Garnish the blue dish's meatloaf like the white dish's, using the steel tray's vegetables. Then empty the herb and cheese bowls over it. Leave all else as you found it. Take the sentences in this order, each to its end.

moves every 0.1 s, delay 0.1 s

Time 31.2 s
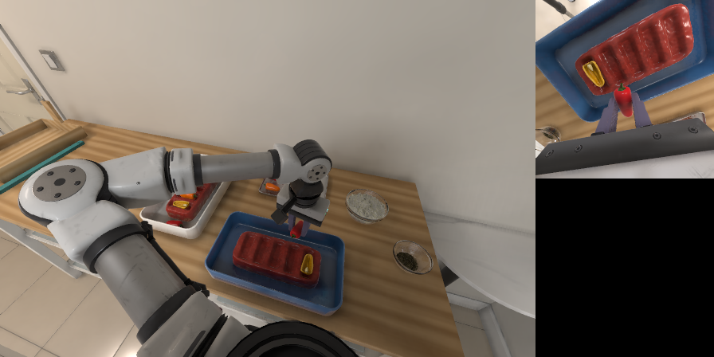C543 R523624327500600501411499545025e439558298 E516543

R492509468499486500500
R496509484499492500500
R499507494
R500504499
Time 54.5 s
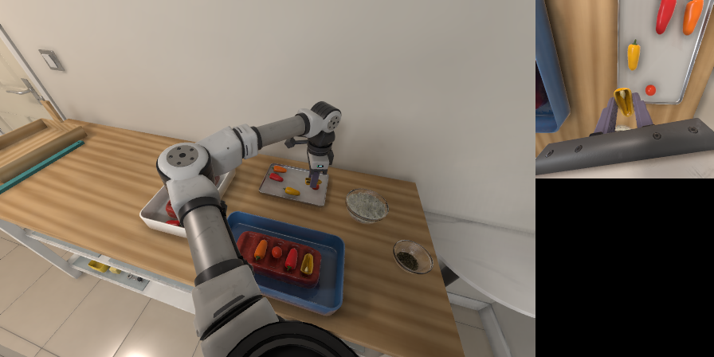C543 R539624376501600501498499600027e467568324 E516543

R461500461499473500500e458497470
R461501460499473500500
R460501460499472500500
R461500461499472500500
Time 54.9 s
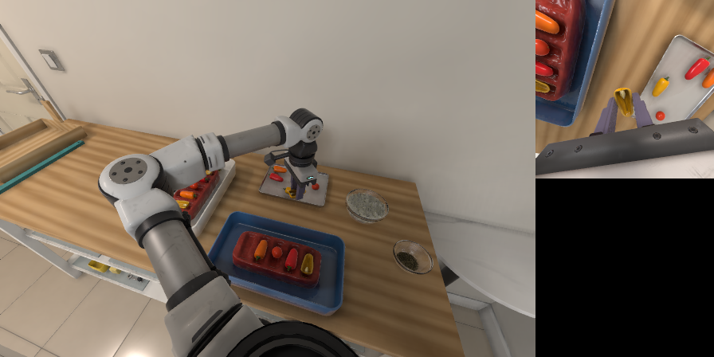C543 R524624361501600500461500592027e450566312 E516543

R461500461499472500500
R461500461499473501500
R461501461499473501500
R461501461499473500500
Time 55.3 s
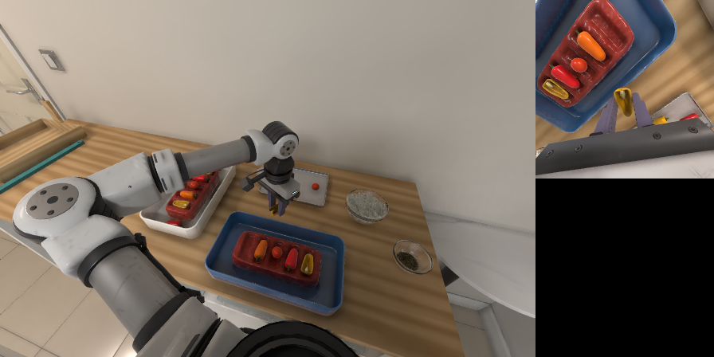C543 R508624345500600500429500571027e435564295 E516543

R461501462500473500500
R463501463500474500500
R471505470499478500500e485502456
R480509479499483500500
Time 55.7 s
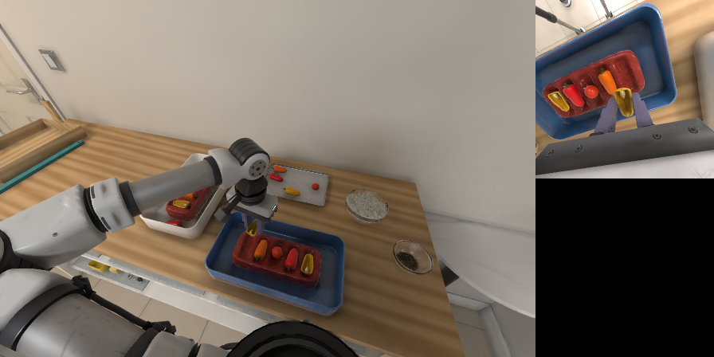C543 R493624330500600501409500540027e425562273 E516543

R489509490499490500500
R496507496
hold
R500502501
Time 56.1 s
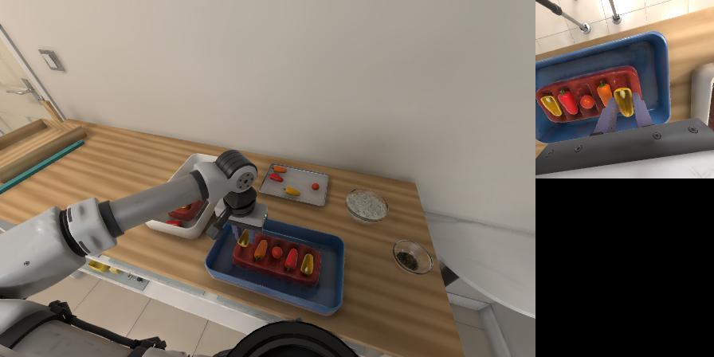C543 R489627326501600500404501529027e422563264 E516543

R500501501
hold
hold
hold
R499510500
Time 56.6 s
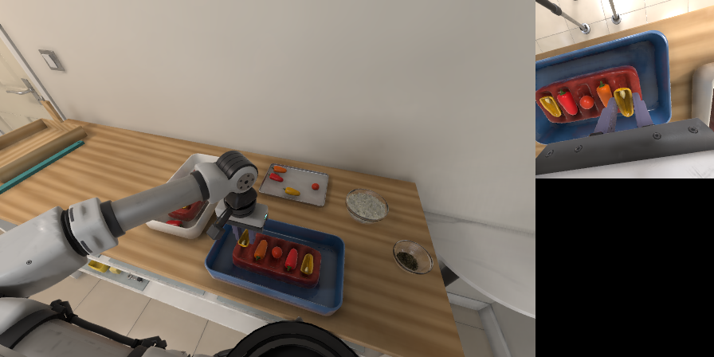C543 R489628326501600500404501529027e422563265 E516543

R498520500500500501500
R499523500
R500518500500500500506
R500511500
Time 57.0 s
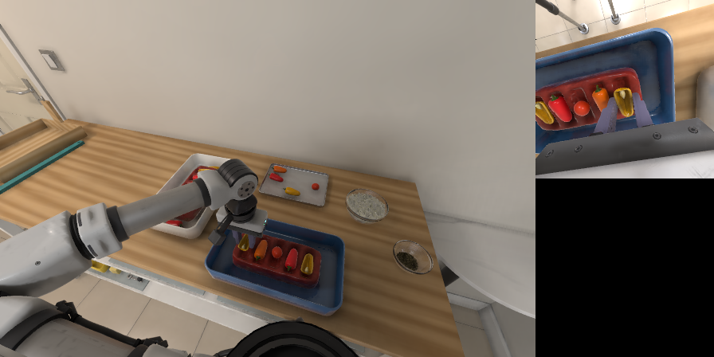C543 R488634326500600500404500529027e422566266 E516543

hold
hold
hold
hold
R500488500
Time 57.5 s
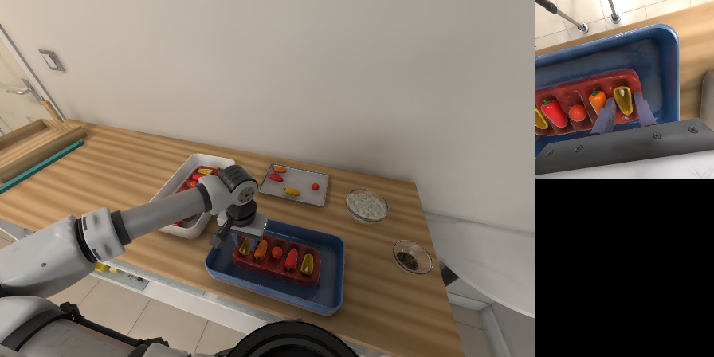C543 R488637326500600500404500529033e422567266 E516543

R501477501500502501500
R502469505501512501500
R503470511500524500504
R506479521500533500500
